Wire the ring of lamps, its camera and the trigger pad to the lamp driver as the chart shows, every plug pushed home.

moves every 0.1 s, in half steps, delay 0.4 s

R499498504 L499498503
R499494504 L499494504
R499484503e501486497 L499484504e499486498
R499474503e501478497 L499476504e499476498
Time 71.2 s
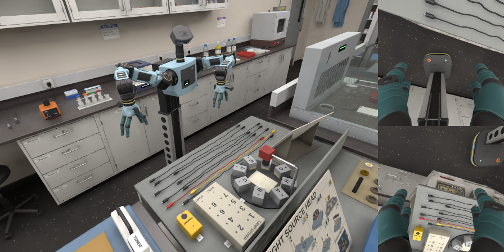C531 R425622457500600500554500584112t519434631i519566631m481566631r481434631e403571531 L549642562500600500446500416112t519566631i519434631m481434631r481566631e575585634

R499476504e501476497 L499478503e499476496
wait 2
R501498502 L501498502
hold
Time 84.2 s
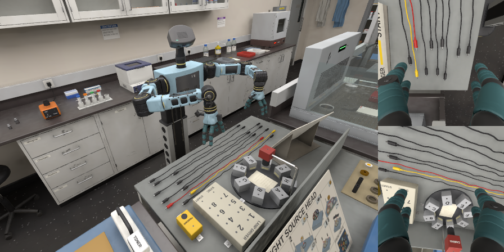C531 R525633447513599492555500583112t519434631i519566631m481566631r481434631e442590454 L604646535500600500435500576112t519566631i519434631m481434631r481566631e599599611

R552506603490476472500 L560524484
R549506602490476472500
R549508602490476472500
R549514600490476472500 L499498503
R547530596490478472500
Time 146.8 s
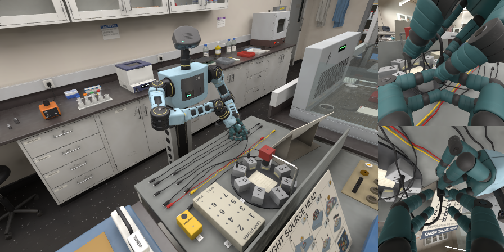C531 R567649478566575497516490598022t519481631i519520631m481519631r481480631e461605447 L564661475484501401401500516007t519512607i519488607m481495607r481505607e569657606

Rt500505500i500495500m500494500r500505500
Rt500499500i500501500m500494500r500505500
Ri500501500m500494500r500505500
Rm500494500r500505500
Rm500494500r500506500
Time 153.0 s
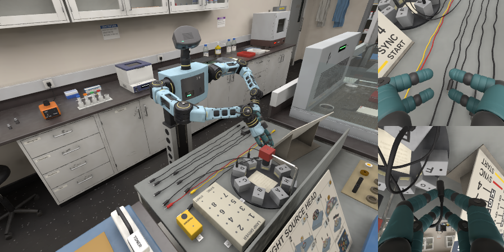C531 R596653450557578474541500591006t518489630i519512631m481503633r481494632e488604458 L598669527474572436416516552021t519519609i519481609m481481609r481519609e595599631

L557506567537516477500
L557510567537516477500
L554514566538516476500
L553520564538514476500
L553524564538514476500
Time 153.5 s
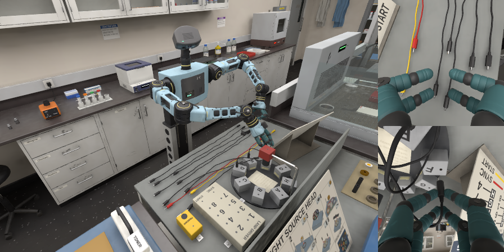C531 R596653450558578474541500591006t518489630i519512631m481503633r481494632e488604458 L611671543482591462426512566021t519519609i519481609m481481609r481519609e597589629

L545520550532512481500
L525510530519508487500
hold
L499498504
hold
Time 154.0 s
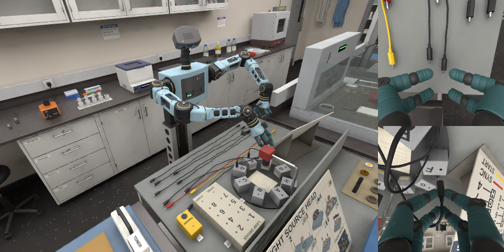C531 R596653450557578474541500591006t518489630i519512631m481503633r481494632e488604458 L624676558495599491436503577021t519519609i519481609m481481609r481519609e599583624

hold
hold
hold
R497500499
hold
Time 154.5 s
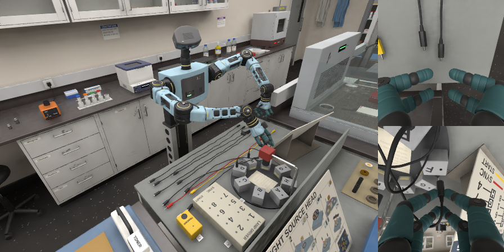C531 R596653450557578474541500591006t518489630i519512631m481503633r481494632e488604458 L627677562500600500439500579021t519519609i519481609m481481609r481519609e600581621

R496500499
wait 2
R499516498505500496500
R503532495510500492500
R504540492512500492500 L496498501
R504536492510500492500
R504528494
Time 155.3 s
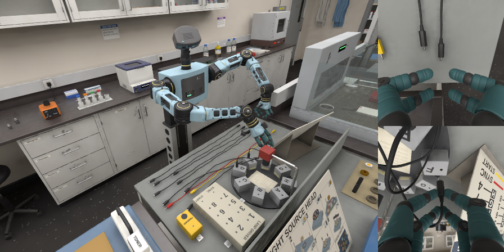C531 R596653449557578474541500591006t518489630i519512631m481503633r481494632e488604458 L627677562500600500439500579021t519519609i519481609m481481609r481519609e600581621

R505520496
R508512497
R506508498
R505506496
R505504496
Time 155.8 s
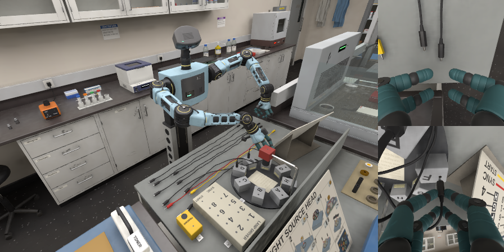C531 R598661448561577480541492591006t518489630i519512631m481503633r481494632e488609458 L627677562500600500439500579021t519519609i519481609m481481609r481519609e600581621

R506504498
R504504499
R501506497
R497506499
R496508499
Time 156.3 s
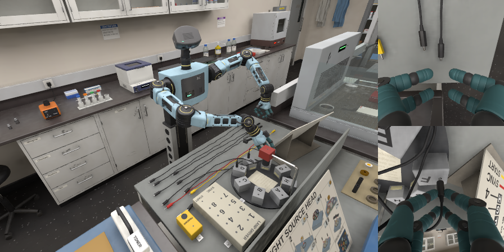C531 R600664447561576480541492591006t518489630i519512631m481503633r481494632e490611460 L627677562500600500439500579021t519519609i519481609m481481609r481519609e600581621

R494508500
R494510500
hold
R496508499
hold
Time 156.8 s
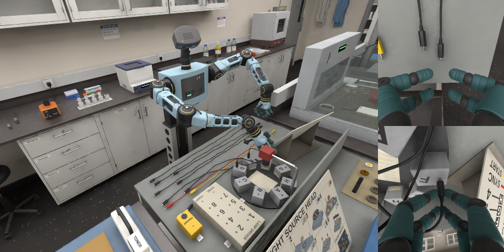C531 R601665447561576480541491591006t518489629i519512631m481503633r481494632e491611461 L627677562500600500439500579021t519519609i519481609m481481609r481519609e600581621

hold
R497512499
R497516499
R496520499
R496522499e508502504
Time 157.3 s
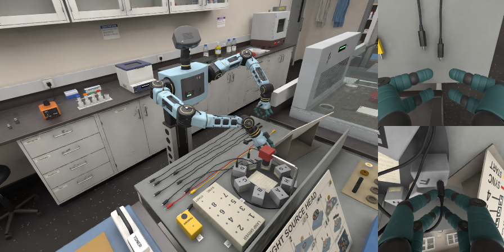C531 R600665447561576480541491591006t518489629i519512631m481503633r481494632e491612461 L627677562500600500439500579021t519519609i519481609m481481609r481519609e600581621

R497520499
hold
R496510499
R497506499
R497500499 L497498499
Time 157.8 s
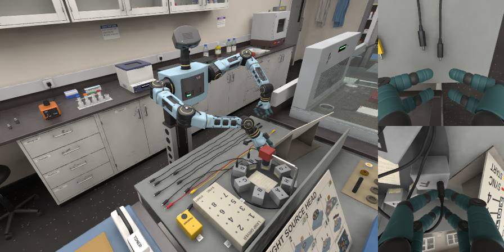C531 R600667447562576480541491591006t518489629i519512631m481503633r481494632e491612462 L627677562500600500439500579021t519519609i519481609m481481609r481519609e600581620

R496494499
hold
hold
R496500501
R496502501
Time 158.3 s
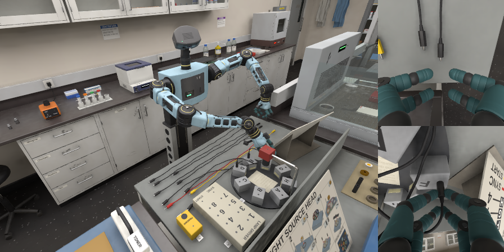C531 R600666447561576480541491591006t518489629i519512631m481503633r481494632e491611461 L627677562500600500439500579021t519519609i519481609m481481609r481519609e600581620

hold
R496502499
hold
hold
Rt500521489i500466477m500463470r500537471 L488518496
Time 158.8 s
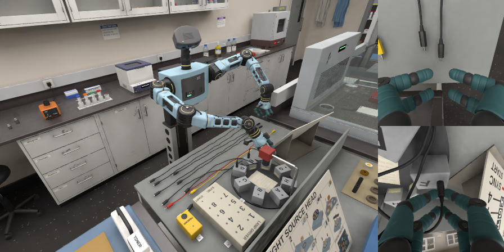C531 R600666447561576480541491591006t518489629i519512631m481503633r481494632e491611461 L627677562500600500439500579021t519519609i519481609m481481609r481519609e600581621

Rt500510495i500480489m500482486r500519486 L478536491
Rt500496501i500500499m500507497r500495497 L473546490
Rt500491502i500508501m500516499r500486499 L478542491
Rt500491502i500509501 L485536492
R496500501t500493501i500508501 L490530497
R492498503t500498500i500504500r500495500 L494524500
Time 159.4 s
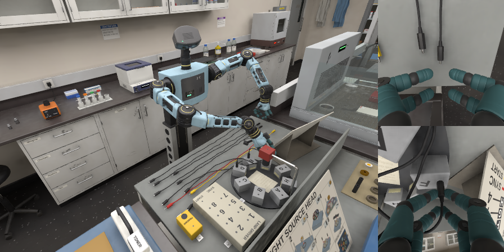C531 R600666447561576480541491591007t518488629i519512631m481504632r481494631e491611461 L625682561500600500439500579021t519519609i519481609m481481609r481519609e601581617

R487496504i500501500 L494520502
R481490506i500499500r500499500 L496516501
R475482508 L498512501
R472466510 L498508501
R468450511
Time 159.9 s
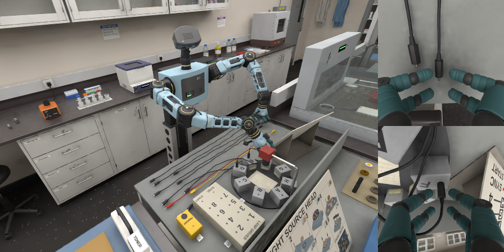C531 R600667447561576480541492591026t518479631i519521631m481519631r481481631e490611461 L623689560500600500439500579021t519519609i519481609m481481609r481519609e603583613

R464432512 Lr500500501
R464426512 Lt500501501m500499501
R473446509 Li500499501
R485472505
hold
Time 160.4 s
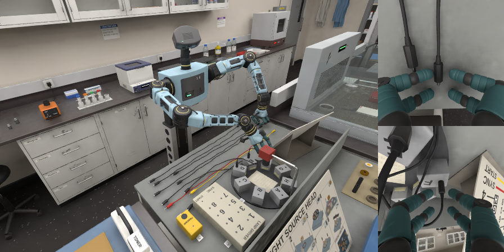C531 R595661449561576479541492591025t518479631i519520631m481520631r481480631e485609457 L623691559500600500439500579021t519519609i519481608m481482608r481519608e604583612

hold
R500498500
Lm500498502r500500502
Li500499502
Lt500502502
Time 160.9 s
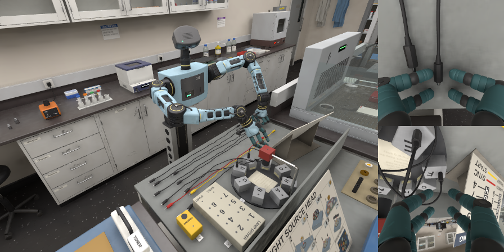C531 R590651450561576480541492591024t518479631i519520631m481520631r481480631e480605453 L623691559500600500439500579021t519519609i519481609m481481608r481519608e604583612

hold
Lt500495500i500505500m500504500r500495500
L496504501m500505500
Lt500495500i500505500m500505500r500495500
Lt500495500i500505500m500505500r500495500
Lt500495501i500505501m500504501r500496501
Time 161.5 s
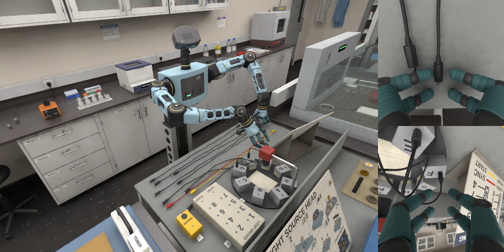C531 R590651450561576480541492591024t518479631i519520631m481520631r481480631e480605453 L623691559500600500438500579021t519519609i519481609m481481609r481519609e604583612

Lt500501501i500499501m500504501r500496501
Lt500502500i500499500m500505500r500495500
Lm500505500r500495500
Lm500505500r500495500
Lt500499500i500502500m500501500r500499500
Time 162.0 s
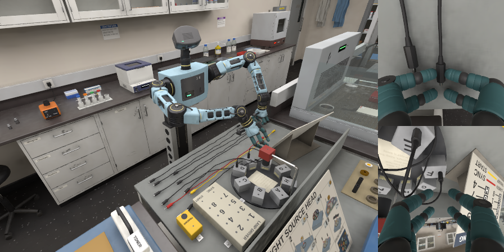C531 R590651450561576480541492591024t518479631i519520631m481520631r481480631e480605453 L623691559500600500439500579009t519512609i519487609m481488609r481511609e604583612

Lt500496498i500506497m500505496r500495496
Lt500493495i500511492m500509492r500491492
Lt500492495i500512492m500510491r500490491
hold
Lm500509493r500491493
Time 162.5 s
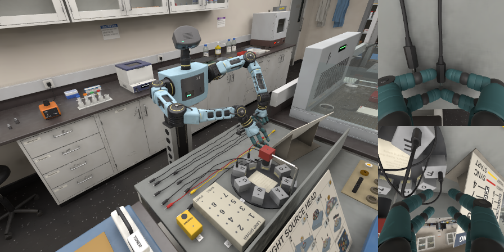C531 R590651450561576480541492591024t518479631i519520631m481520631r481480631e480605453 L623692559500600500439500579011t519513609i519486609m481493609r481506609e604583612

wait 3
Le499514511
R496498501 Le498526520
R486492528500496500500 L496492501
R471484563498490501500e484486491 L496482501
R459478590496486501500 L497472499498498501500
R452476601495484504500 L495466497494496502500
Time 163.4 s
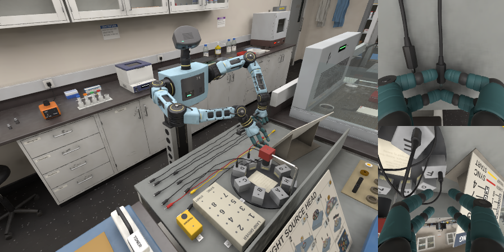C531 R590651450561576480541492591024t518479631i519520631m481520631r481480631e480605453 L623692559500600500439500579007t519512607i519488607m481494607r481505607e604584612

R451476603495484504500 L492464494487494506500
R453478605495484504500 L488464489480492511500
R456478606497482503500 L483462482475488515500
R456476606497482503500 L479462475470486518500
R453476605497482503500 L476464472465486522500
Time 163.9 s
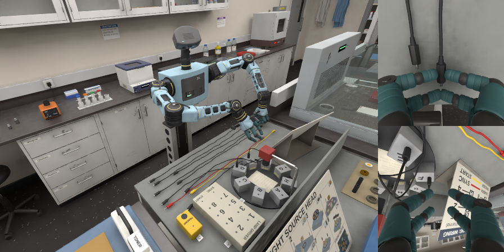C531 R584648464562576482534494594024t518479631i519520631m481520631r481480631e477602451 L623688559499600498438501578007t519512608i519488608m481494607r481505607e602587618

R452476603497484503500e516478505 L475466468463486523500
R463482578497488503500e520482508 L472468467463486523500
R479490543 L471470465465486520500e466564524
L470472462463484521500
L471472459463484521500
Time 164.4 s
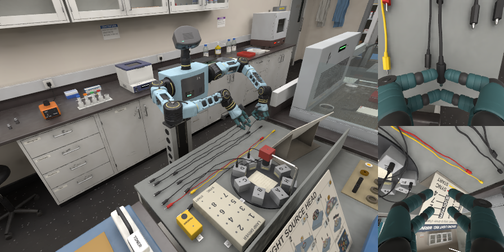C531 R574643488563577488522498598024t518479631i519520631m481520631r481480631e477600451 L620680554488597478430508571007t519512608i519488608m481494607r481505607e595599631

L472470461463484523500
L470470462463486523500
L469472460463486523500
L468474456463484521500
L463476447463484521500
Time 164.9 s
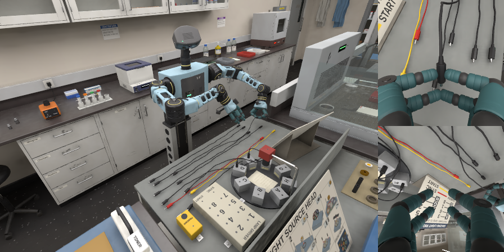C531 R570641498562578490517500599024t518479631i519520631m481520631r481480631e479598452 L614673545478583450421515559007t519512608i519488608m481494607r481505607e587615638

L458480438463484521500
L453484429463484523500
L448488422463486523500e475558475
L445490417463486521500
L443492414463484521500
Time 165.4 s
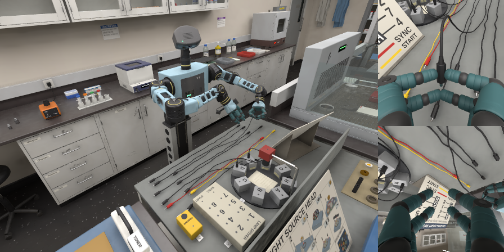C531 R570641498562578490517500599024t518479631i519520631m481520631r481480631e479598452 L607666534473561426412515545007t519512608i519488608m481494607r481505607e579626639

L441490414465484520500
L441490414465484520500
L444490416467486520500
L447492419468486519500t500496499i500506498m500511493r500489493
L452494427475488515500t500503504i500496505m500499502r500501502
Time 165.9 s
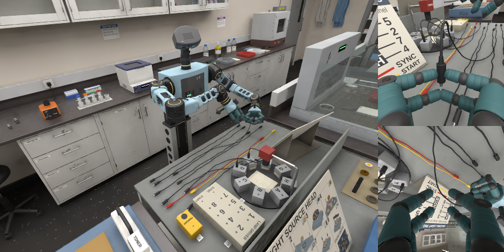C531 R570641498562578490517500599024t518479631i519520631m481520631r481480631e479598452 L597663516474533409405510530007t519512608i519488608m481494607r481505607e573640633

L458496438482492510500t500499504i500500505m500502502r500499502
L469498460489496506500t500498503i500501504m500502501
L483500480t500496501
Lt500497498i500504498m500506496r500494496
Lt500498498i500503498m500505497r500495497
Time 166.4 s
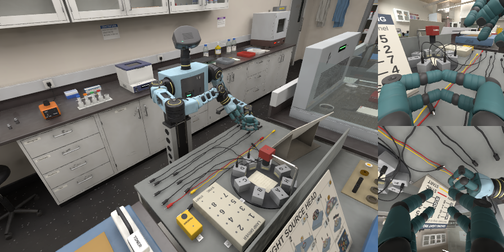C531 R570641498562578490517500599024t518479631i519520631m481520631r481480631e479598452 L585660496482505402402502518000t519507606i519495605m481494608r481505608e561655619

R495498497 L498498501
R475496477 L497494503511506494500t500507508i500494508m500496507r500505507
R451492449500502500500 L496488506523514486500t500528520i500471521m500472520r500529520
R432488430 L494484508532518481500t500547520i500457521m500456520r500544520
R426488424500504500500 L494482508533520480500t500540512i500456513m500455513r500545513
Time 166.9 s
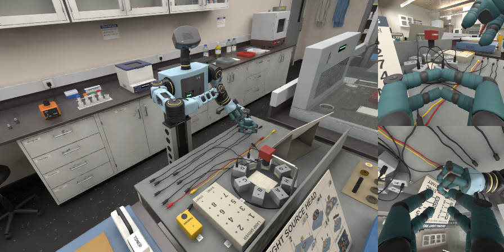C531 R570641498562578490517500599024t518479631i519520631m481520631r481480631e479598452 L582660491484500401401500516000t519506609i519494609m481494610r481506610e558658615

R426488424 L495482510533520480500i500469503m500468503r500531503
R426490424 L495482510533520480500t500510500m500484500
R426490424500504500500 L495482510533518480500i500493499m500494499r500506499
R426488424 L497480510533518480500
R428488423 L499480509535520480500
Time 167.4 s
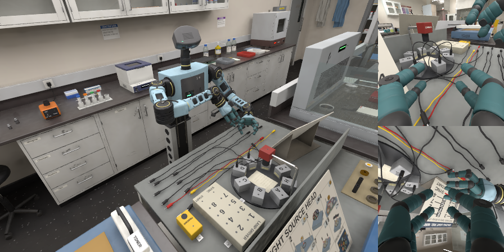C531 R558639485562578489518499598024t518479631i519520631m481520631r481480631e459597446 L581658492474521406404506528083t519552632i519452632m481452632r481548632e577647618

R428488423499504503500 L497480510535520480500
R428488423 L497480510535520480500
R428488425 L497480510533520480500
R426490426500504500500 L497478510533520480500
R426488426 L497478510533520480500
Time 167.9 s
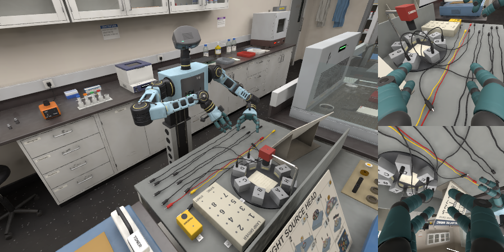C531 R543636469562577488520499598024t518479631i519520631m481520631r481480631e438597447 L580655494467546418410510543100t519558632i519442631m481442631r481558631e588639615

R428488423 L499478509533520480500
R428488425500502500500 L498478507533518480500
R428488425498504501500 L498478507535518480500
R428488425 L498478507535520480500
R428488425501504502500 L498476507535520480500
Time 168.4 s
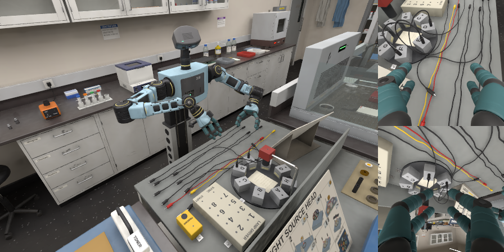C531 R527634451562578486522500598024t518479631i519520631m481520631r481480631e417596454 L580651497465571439420510559100t519558632i519442631m481442631r481558631e596633604

R431488428 L498476507533518480500
R452492451500502500500 L497482505523512486500
R475496477
L499498504
hold
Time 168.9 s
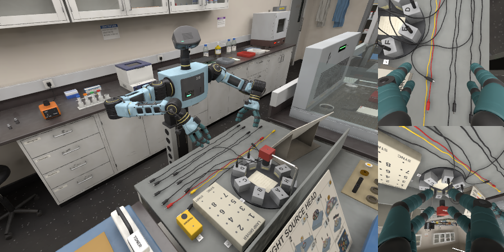C531 R511631433561578485524500597024t518479631i519520631m481520631r481480631e404595463 L580647499470589467431504572100t519558632i519442631m481442631r481558631e600627587

hold
hold
hold
hold
R502498506 L501500504
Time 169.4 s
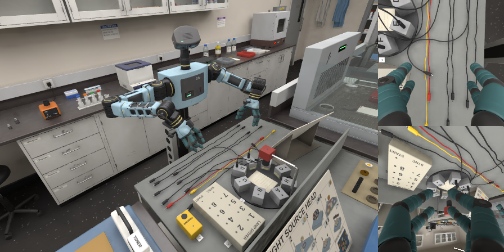C531 R505631426561578485525500597024t518479631i519520631m481520631r481480631e402595466 L580645499474594478435500576100t519558632i519442631m481442631r481558631e601625581

L501500504
hold
hold
hold
R514484523 L501508504504490499500t500497499i500505500m500505500r500495500
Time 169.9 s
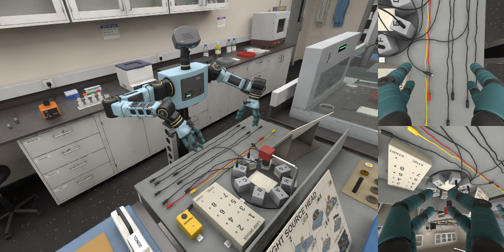C531 R505631426561578485525500597024t518479631i519520631m481520631r481480631e402595465 L580645499474594478435500576100t519558632i519442631m481442631r481558631e601625581

R532468544 L506518506506480498500t500489499i500513500m500513500r500488500
R543456557498498501500 L509526508508474497500r500488500
R546454561 L511526507508472497500t500488497i500512495m500512495r500488495
R546456561500496500500 L509526508509472497500t500486487i500513487m500513487r500487487
R546458561e537488471 L508526506509472497500t500482482i500517482m500517482r500483482e497504499
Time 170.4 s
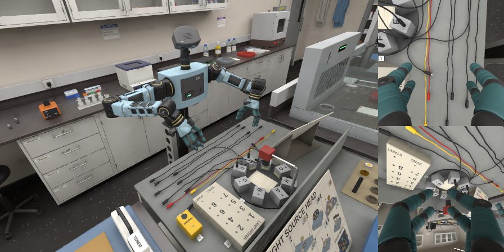C531 R508628430561578485525500597024t518479631i519520631m481520631r481480631e403595464 L580647499476594478431499572091t519554631i519446631m481447631r481553631e601625582

R546464562e538486470 L508526506509472497500t500486485i500514485m500514485r500486485
R547470564500498500500e547482469 L508526506508470497500t500491490i500510489m500510489r500490489
R548480566500496500500 L508526506508470497500t500492495i500509494m500508494r500491494
R550484567 L506526506508472497500t500492497i500508496m500508496r500492496
R551492569502496499500 L506526506508472497500t500499499i500502499m500501499r500499499
